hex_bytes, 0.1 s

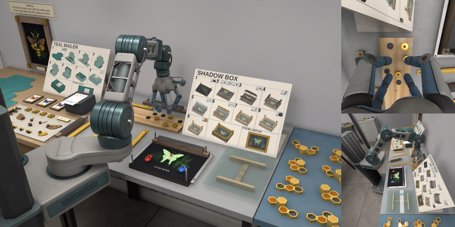R -48 752 1420, 5 100 -4, -96 4 -28, 50, tips 0 -34 158, 35 0 158, 0 34 157, -35 0 158. Base. Camera 846, -2 48 88, 100 4 0

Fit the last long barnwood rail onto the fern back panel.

6AA78F7F57E67E7800B0F800800800800800800800800800800800800800800800
